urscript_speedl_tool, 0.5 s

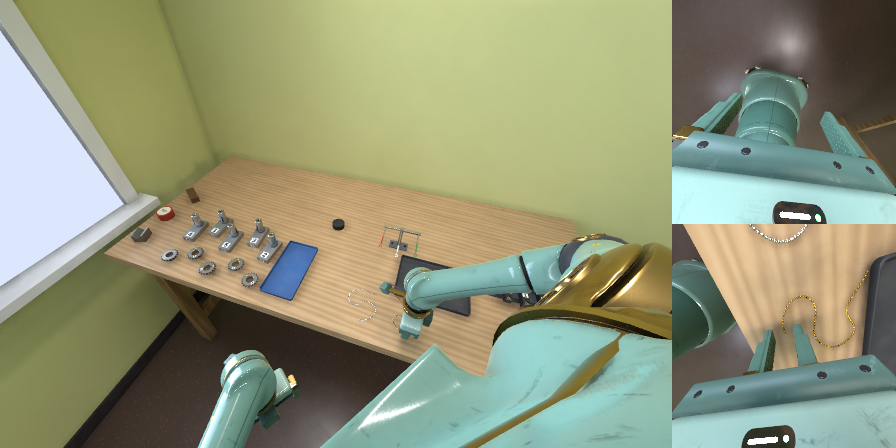R 197 712 331, 0 100 0, 38 0 93, 26. L -145 691 137, 0 100 0, 81 0 58, 110. Head -36 43. Camera 736, 0 68 73, 100 0 0

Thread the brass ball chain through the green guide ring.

speedl(in_tool([-0.001, 0.000, 0.022, 0.00, 0.00, 0.00]), a=5) # right
rq_move(194) # right
speedl(in_tool([0.000, 0.000, 0.000, 0.00, 0.00, 0.00]), a=5) # left
rq_move(0) # left
set_head([0.00, 0.00])
